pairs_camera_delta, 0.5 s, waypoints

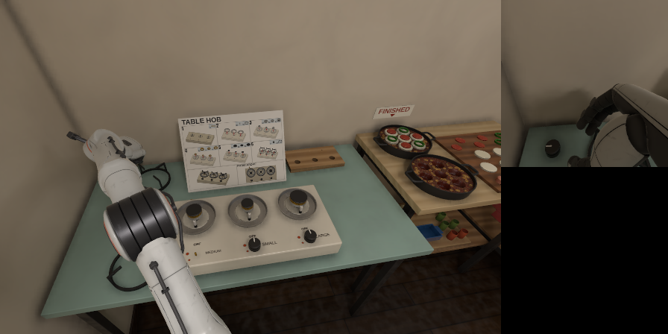R -527 -10 985, -46 57 69, 27 -64 71, 48, tips 21 32 176, 34 101 178, 9 101 178, -14 57 94, -30 56 84. Base. Camera 762, 0 -74 -67

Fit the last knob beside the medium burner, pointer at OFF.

position x=-38 y=+27 z=+49 rotation rx=+1.2 ry=-0.9 rz=+2.5 grip=+1 thumb thumb_x=+0 thumb_y=+0 thumb_z=+0 middle middle_x=+0 middle_y=+0 middle_z=+0 ring ring_x=+0 ring_y=+1 ring_z=-1 little little_x=+1 little_y=+0 little_z=+0 | base forward=+0 left=+0 turn_left=+0.0
